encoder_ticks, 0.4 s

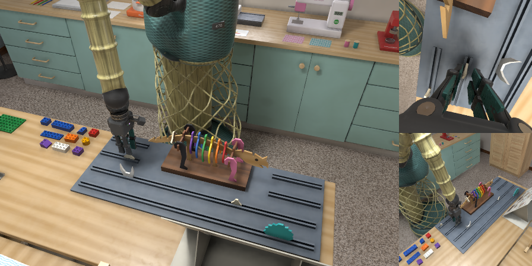R joints 142 32 -26 125 -36 -10 -49, 475 -534 79, 1 1 -100, 70 -71 0, 22. Torso joints 650. Base. Camera 1408 -691 935, -68 33 -66, 45 89 -1
3668,2416,1755,3466,1633,1939,1496,22,650,0,0,2048

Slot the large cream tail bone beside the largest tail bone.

3659,2414,1757,3464,1631,1946,1495,22,650,0,0,2048
